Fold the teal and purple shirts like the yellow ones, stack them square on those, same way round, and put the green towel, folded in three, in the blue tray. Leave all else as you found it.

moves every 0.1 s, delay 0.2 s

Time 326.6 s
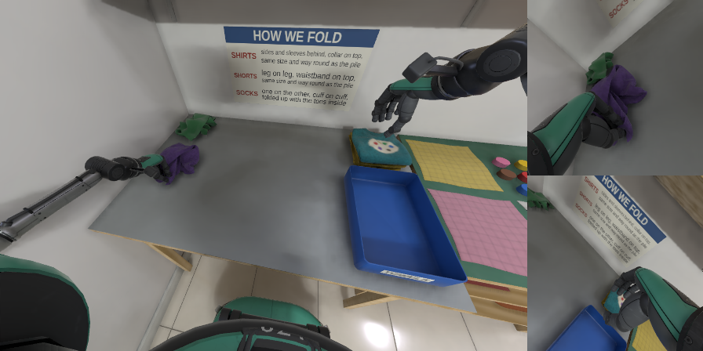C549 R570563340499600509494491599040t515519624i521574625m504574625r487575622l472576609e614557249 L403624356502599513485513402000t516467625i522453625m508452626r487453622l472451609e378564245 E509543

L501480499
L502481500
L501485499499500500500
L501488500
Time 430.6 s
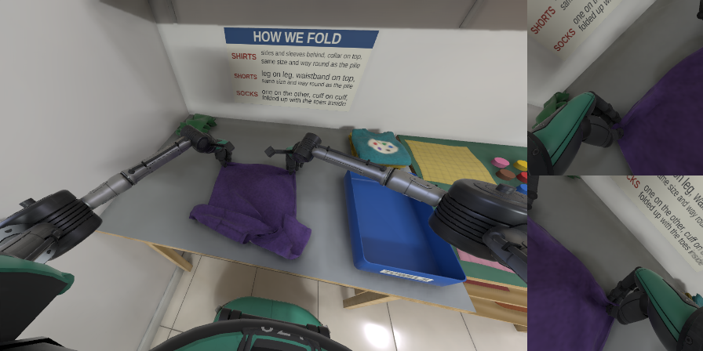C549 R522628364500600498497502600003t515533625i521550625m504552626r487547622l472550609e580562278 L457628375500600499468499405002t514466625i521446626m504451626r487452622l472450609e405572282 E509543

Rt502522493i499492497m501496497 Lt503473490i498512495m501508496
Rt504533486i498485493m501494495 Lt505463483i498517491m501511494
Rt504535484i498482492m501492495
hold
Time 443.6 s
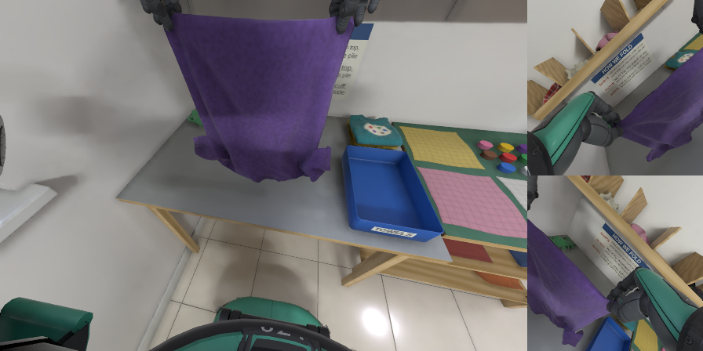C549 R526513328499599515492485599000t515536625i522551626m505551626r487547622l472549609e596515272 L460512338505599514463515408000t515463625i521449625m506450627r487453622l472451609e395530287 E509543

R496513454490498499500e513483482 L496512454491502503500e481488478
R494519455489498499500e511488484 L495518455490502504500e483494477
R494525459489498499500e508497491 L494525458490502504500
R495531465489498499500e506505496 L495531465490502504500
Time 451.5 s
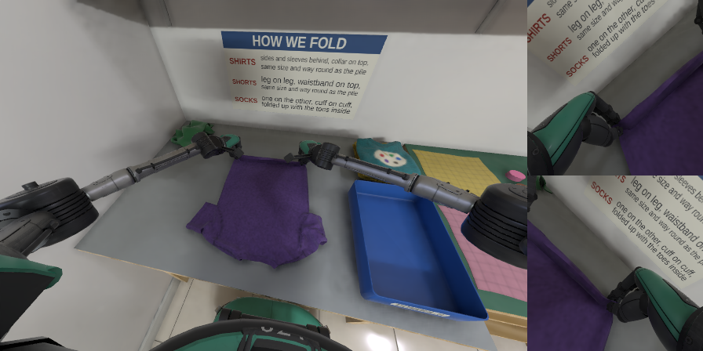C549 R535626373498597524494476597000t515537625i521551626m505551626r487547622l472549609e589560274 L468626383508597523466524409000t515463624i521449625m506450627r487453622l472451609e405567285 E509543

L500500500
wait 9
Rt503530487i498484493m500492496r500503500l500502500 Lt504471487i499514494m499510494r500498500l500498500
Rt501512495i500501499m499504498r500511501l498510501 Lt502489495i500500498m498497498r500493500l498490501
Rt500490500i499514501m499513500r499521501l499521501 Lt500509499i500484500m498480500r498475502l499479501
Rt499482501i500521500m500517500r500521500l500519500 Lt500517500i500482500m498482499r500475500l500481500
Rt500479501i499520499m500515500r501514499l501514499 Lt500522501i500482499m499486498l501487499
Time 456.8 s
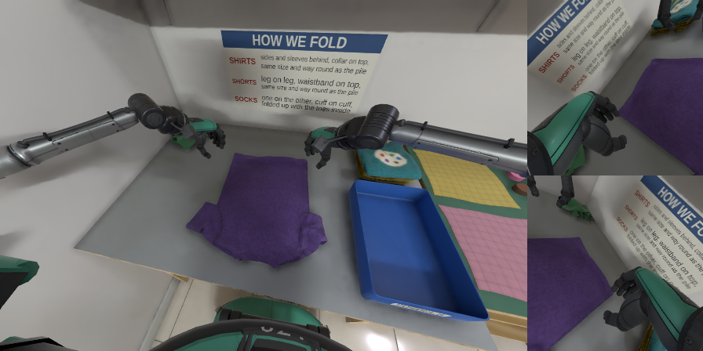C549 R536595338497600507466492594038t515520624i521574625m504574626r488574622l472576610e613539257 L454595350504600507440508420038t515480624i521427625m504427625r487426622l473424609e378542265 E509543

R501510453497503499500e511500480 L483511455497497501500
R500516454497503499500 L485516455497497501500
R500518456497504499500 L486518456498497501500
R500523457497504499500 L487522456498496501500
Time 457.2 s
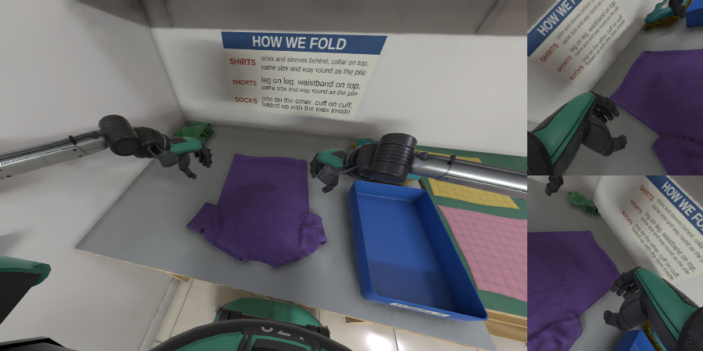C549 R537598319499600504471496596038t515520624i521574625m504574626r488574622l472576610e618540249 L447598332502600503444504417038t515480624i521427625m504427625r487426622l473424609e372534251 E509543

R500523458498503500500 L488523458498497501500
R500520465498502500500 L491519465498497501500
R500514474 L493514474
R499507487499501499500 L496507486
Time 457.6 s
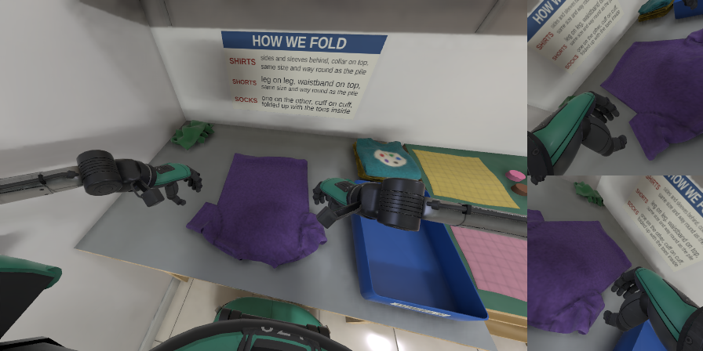C549 R537607302499600501475499597038t515520624i521574625m504574626r488574622l472576610e621544241 L441607315501600501448501415038t515480624i521427625m504427625r487426622l473424609e371526240 E509543

hold
hold
hold
R501500500 L500500500
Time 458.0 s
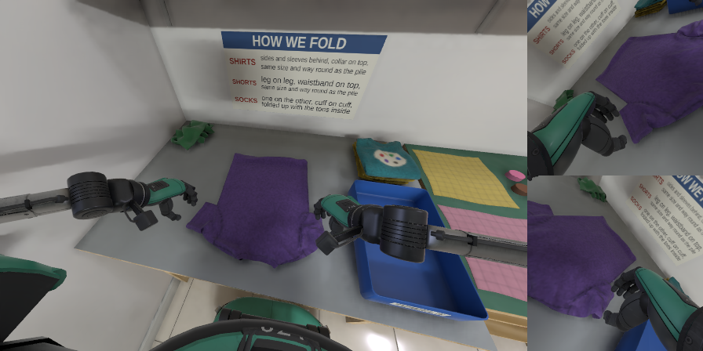C549 R537610297500600500477500597038t515520624i521574625m504574626r488574622l472576610e621545241 L440609309500600500449501414038t515480624i521427625m504427625r487426622l473424609e371524238 E509543

R499502498 L500503499
R497507496500498500500 L500507498500499500500
R493512492500496500500 L501514497
R490517489500495500500e497506504 L501520496500498500500
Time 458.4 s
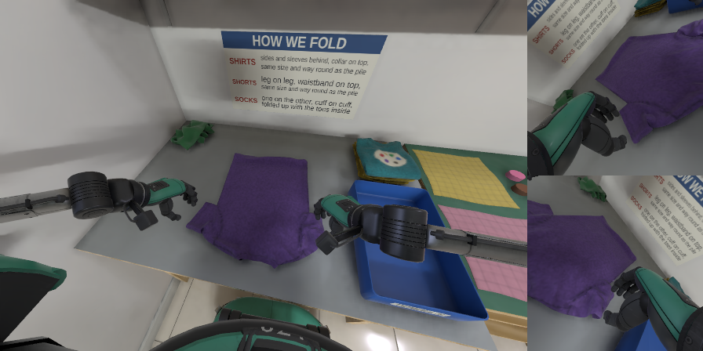C549 R536610296500600500476500597038t515520624i521574625m504574626r488574622l472576610e621545241 L440610309500600500449500414038t515480624i521427625m504427625r487426622l473424609e371525238 E509543

R489521487500495500500e496508505 L501523495500498500500
R490523488500494500500 L500524496500498500500
R492524490500495500500 L500524496
R494525493501495501500 L501524497501499500500
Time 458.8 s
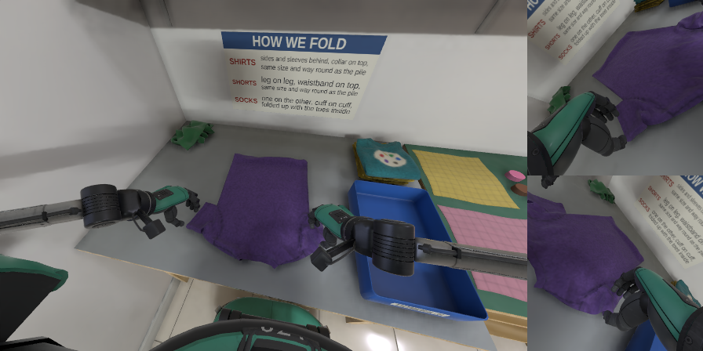C549 R533618292500600500470500595038t515520624i521574625m504574626r488574622l472576610e619549242 L440619308500600500451500413038t515480624i521427625m504427625r487426622l473424609e371529241 E509543

R497524496501497501500 L500521498502499499500
R499520497501498501500 L501516499
R499512499 L500510499
R499505499501499500500
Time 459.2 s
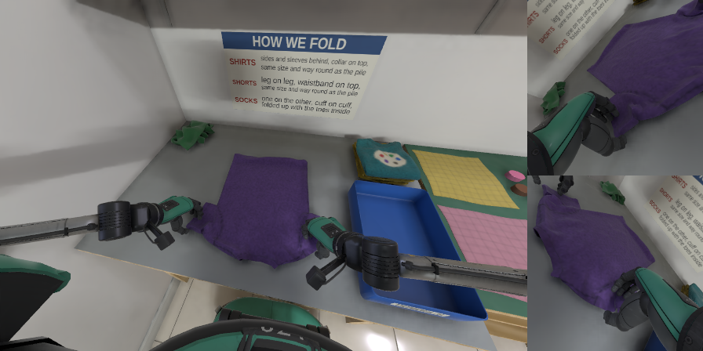C549 R531627289500600501464499593038t515520624i521574625m504574626r488574622l472576610e618553242 L440628307501600501452502412038t515480624i521427625m504427625r487426622l473424609e371533244 E509543

hold
Lm500499501
L499504500500500500500
Lt502500501i500499501
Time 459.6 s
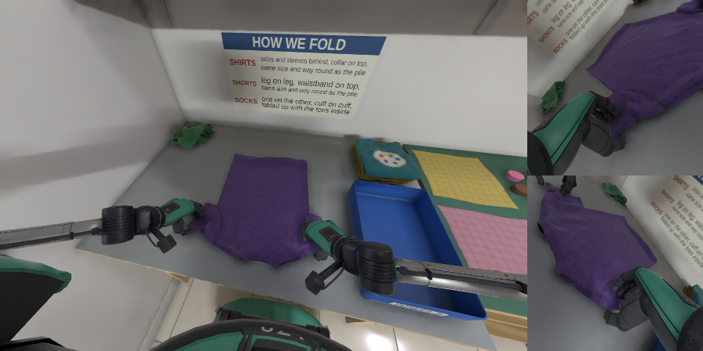C549 R530629290500600503463497593037t514521624i521574625m504573625r488574622l472576610e618554243 L440629307501600502452502412038t514480624i521427625m504427625r487426622l473424609e371533245 E509543

hold
Rt501499500
hold
Rt501502500i500498500m501498500r500497500l500499500 Lt502497500i500504500m500503500r500503500l500502500
Rt501504500i500496500m500496500r500495500l500497500 Lt501495500i500507500m500505500r500505500l500504500
Rr500495500 Lm500505500r500505500l500504500
Rt501504500i500496500m500496500r500495500l500496500 Li500508499m500505500r500505500l500505500
Rt501504500i500496500m500496500r500495500l500496500 Lt501494500i500508499m500505500r500505500l500505500
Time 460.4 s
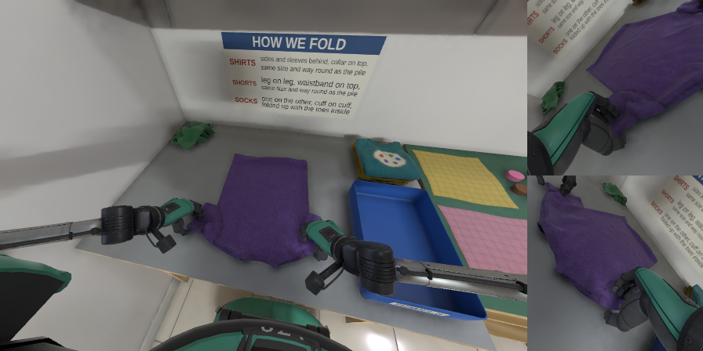C549 R530629290500600503463497593035t514521624i521571625m504571625r488571622l472574610e618554243 L440628307501600502452502412034t514479625i521430626m504430625r487429622l473427609e371533245 E509543

Rt501504500i500496500r500495500l500496500 Lt501494500m500505500r500505500l500505500
Rt501505500i500496500m500497501r500495500l500495500 Lt501493500i500505500m500505500r500505500l500505500
Ri500496500m500497501r500495500l500494500 Lt501492499i500505500m500505500r500505500l500505500
Rt501506500i500496500m500496501r500495500l500494500 Lt501491499i500505500m500505500r500505500l500505500
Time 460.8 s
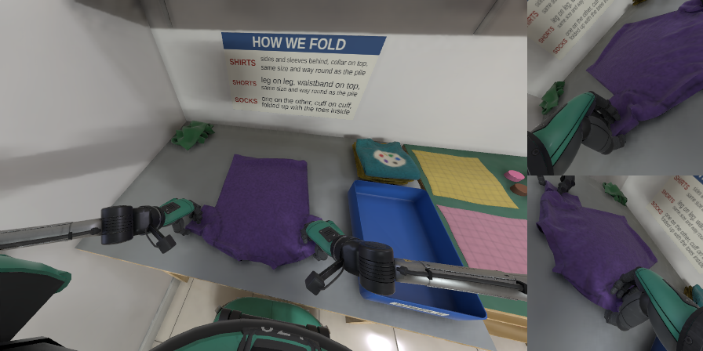C549 R530629290500600502463498593029t514522624i521567625m504567624r488565622l472570610e618554243 L440628307501600502452502412026t514478625i521438625m504436625r487435622l473432609e371533245 E509543

Rt501506500i500496500m500496500r500495500l500494500 Li500506500m500505500r500505500l500505500
Rt501506500i501495500m500496500r500495500l500494500 Lt501491499i500506500m500505500r500505500l500505500
Rt501507500i501495500m500496500r500495500l500494500 Li500506500m500505500r500505500l500505500
Rt501508500i500495500m500496501r500495500l501493499 Lt501494500i500506499m500505500r500506500l500505500
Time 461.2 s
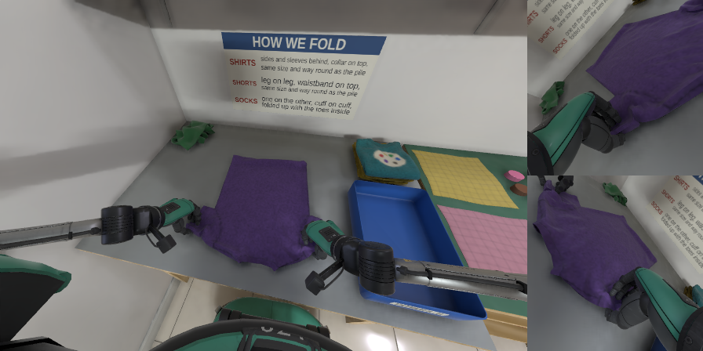C549 R530629290499600502463497593022t514526625i521563625m504563625r488559622l472562610e618554243 L440628307501600502452502412016t514473625i521443626m504442625r487442622l473439609e371533245 E509543

Rt501509500i500495500m500496501r500494500l501493499 Lt500496500i500501499m500505500r500506500l500505500
Rt501510499i500494500m500496500r500494500l500494500 Lt500495500m500505500r500506500l500506500
Rt500510499i500494500m500495500r500494500l500495500 Lt500495500m500505500r500506500l500506500
Rt500510499i500493500m500495500l500496500 Lt500494500m500504500l500505500
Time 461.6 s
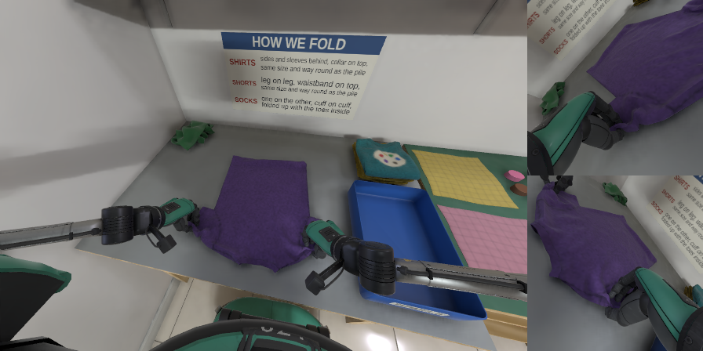C549 R530629290499600502463498593012t515530626i521557626m504558625r488552622l473554609e618554243 L441628307501600502452503412003t515466624i521448625m504449625r487448622l473445609e371533245 E509543

Rt500508499i500493499m500496500 Lt500493499i500499500
Rt500507499i500492498m500495500 Lt500492499m500499500
Rt500508499m500495500 Lt500491499
Rt500504499i499497499m500498500 Li500499500
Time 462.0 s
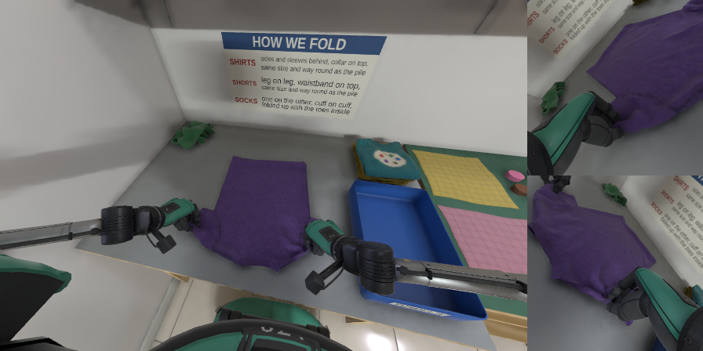C549 R530629290499600503463497593001t515537625i522553626m504553625r488547622l472549609e618554243 L441628307501600502452502412001t515465625i521446625m504451625r487453622l473451610e371533245 E509543

R501504500t502516495i498490497m500498499 Lt500490499
Rt503528488i497484493m501495497 Lr500499500
Rt505537482i497478490m501492496 Lt501483494i500506498m500504498
Ri496479490 Lt503471487i499513495m501508496
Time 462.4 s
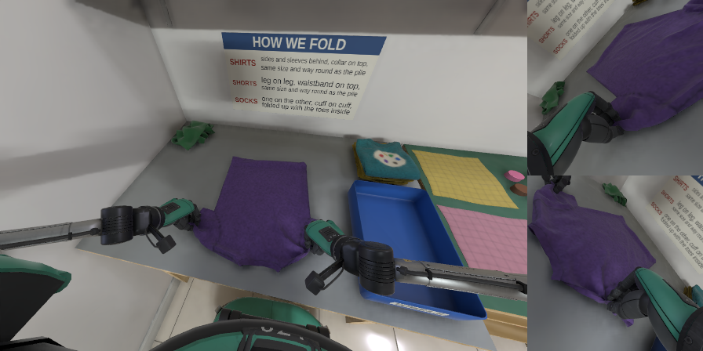C549 R530629290499600503463497593000t514539625i521551626m504550625r488547622l472549609e618554243 L440628307501600502452502412000t515462626i521444625m504449626r487453622l473451610e371533245 E509543

Rt505530484i494481491 Lt504461481i499519493m501512495
Lm501512495
Lt504463482r500501500
hold
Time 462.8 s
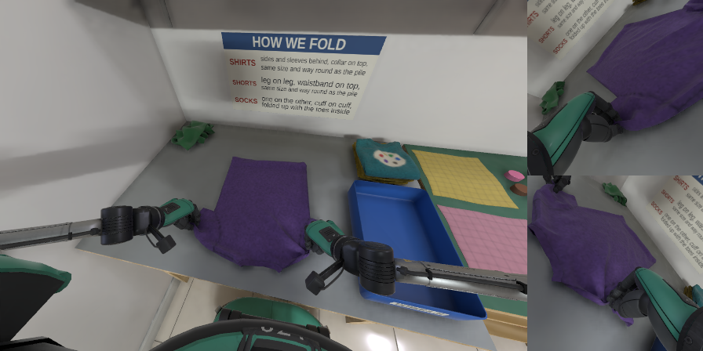C549 R530629290499600503463497593000t513545624i522549625m504549624r488547622l472549609e618554243 L440628307501600502452502412000t516459625i524447625m503450625r487453622l473451610e371533245 E509543

Li493516493
hold
hold
Li498518492
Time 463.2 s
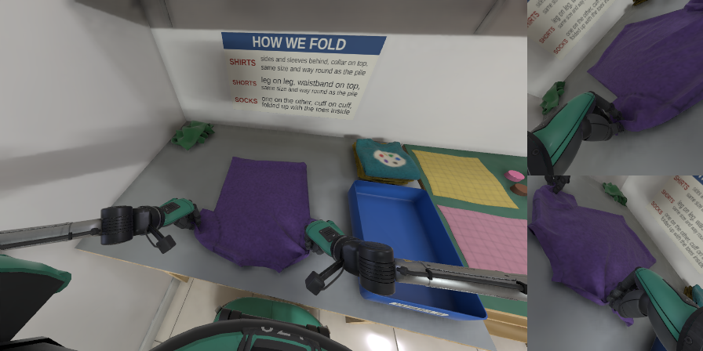C549 R530629290499600503463497593000t513545624i522550625m504549624r488547622l472549609e618554243 L441628307501600502452502412000t516457625i523446626m502453625r487453622l473451610e371533245 E509543

hold
hold
hold
hold
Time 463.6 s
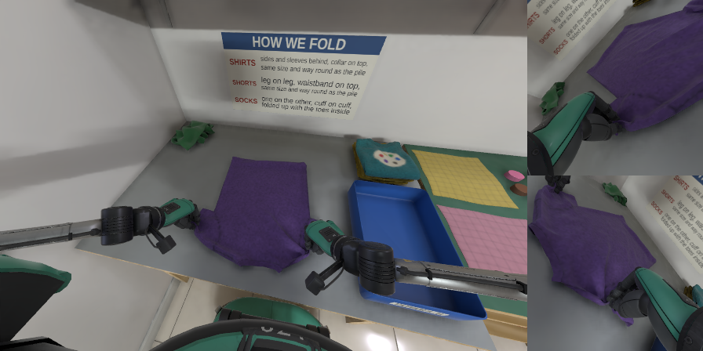C549 R530629290499600503463497593000t513545624i522550625m504549624r488547622l472549609e618554243 L441628307502600502452503412000t515457625i518445626m502453625r487453622l473451610e371533245 E509543

Li502520491
R500501501 L497503501
R500496501499500500500 L495500501
R500489501498500500500 L493495501
R500481501i496480490 L491490500
R500477501498500499500e502487504 L490488499
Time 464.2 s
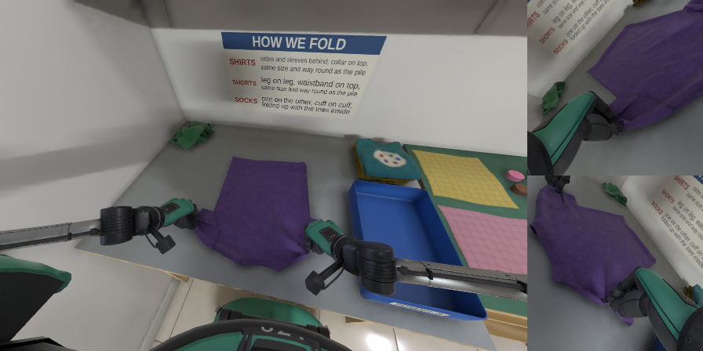C549 R530628289499600502463498593000t513547623i522550625m504550625r488547622l472549609e618553242 L440628306501600502452502412000t515457625i516444626m502453625r487453622l473451610e371531243 E509543

R499476501497500499500t506525486 L491490499
R499478502497500499500 L493493500e499496490
R498483502498500499500i497483492 L494496500e500498493
R499489502499500499500 L496498500
